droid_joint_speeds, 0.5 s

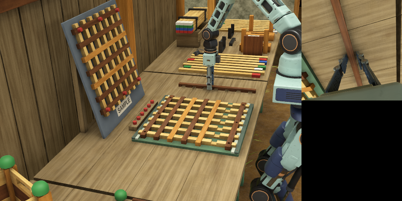R joints 30 44 2 106 -3 30 -26, 448 -223 25, -1 1 -100, 0 -100 -1, 34. Torso joints 384. Base. Camera 7 1740 873, 34 -84 -42, -94 -35 -6

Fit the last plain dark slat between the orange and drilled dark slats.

[-0.01, 0.00, -0.01, 0.01, 0.00, -0.02, 0.01, 0.92, 0.000, 0.000, 0.000, 0.000]
